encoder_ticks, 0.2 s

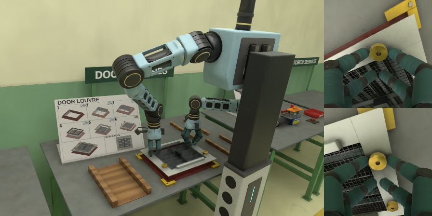R joints -13 -5 -48 94 -8 -91 154, 211 40 59, -8 3 -100, -30 -96 0, 25, tips 18 -21 131, 19 20 132, -19 10 128, -19 -10 127. L joints 39 71 -102 118 43 -48 -146, 228 273 60, -4 -8 -100, 86 -51 0, 26, tips 19 21 131, 19 -21 131, -19 -10 127, -19 9 127. Torso joints 893. Base. Camera -606 924 685, 73 -59 -35, -60 -79 9
1896,1995,1505,3122,1952,1015,3801,25,18,-21,131,19,20,132,-19,10,128,-19,-10,127,2494,2860,893,3389,2535,1504,391,26,19,21,131,19,-21,131,-19,-10,127,-19,9,127,893,0,0,2048

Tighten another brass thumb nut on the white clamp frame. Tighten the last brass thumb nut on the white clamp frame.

1894,1995,1504,3123,1948,1017,3806,35,18,-25,131,19,25,132,-19,22,131,-19,-22,130,2496,2859,892,3386,2539,1505,379,34,19,26,131,19,-25,131,-19,-22,130,-19,22,130,893,0,0,2048
